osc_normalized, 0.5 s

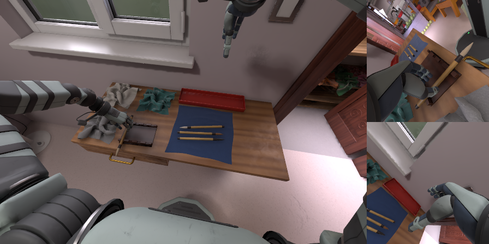R 527 -31 1219, 0 0 -100, 100 0 0, 81, tips 13 -10 103, 18 89 104, 3 90 105, -11 90 102. L 425 351 847, 0 1 -100, -1 100 1, 26, tips 13 -20 105, 18 -59 105, 3 -58 105, -10 -58 102. Base. Head 10 55. Camera 125 15 1409, 56 10 -82, 17 -98 0

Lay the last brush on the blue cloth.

[0.000, 0.000, 0.000, 0.000, 0.000, 0.000, -1.00, 0.000, 0.000, 0.000, 0.000, 0.000, 0.000, 0.000, 0.000, 0.000, 0.000, 0.000, 0.000, -0.003, 0.004, -0.076, 0.000, 0.000, 0.000, 0.36, 0.000, 0.000, 0.000, 0.000, 0.000, 0.000, 0.000, 0.000, 0.000, 0.000, 0.000, 0.000, 0.000, 0.000, 0.000, 0.000, 0.000]
